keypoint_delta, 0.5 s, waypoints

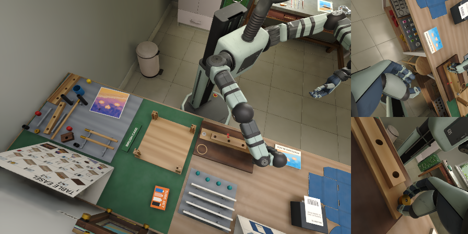R 466 918 236, 0 100 0, -3 0 100, 22, tips 14 20 105, 20 55 105, 6 55 106, -8 34 55. L 752 718 479, -93 27 -26, -34 -91 24, 20, tips 12 -23 105, 18 -55 105, 3 -55 105, -10 -56 102. Base. Camera 962, 3 91 42, 100 -3 0

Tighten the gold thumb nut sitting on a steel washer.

R500499500481501525520501474t500514497i499496499m499495498r500500495 L499500500501503498498495501t500500500i500500500m500501500r500500500 B500500500
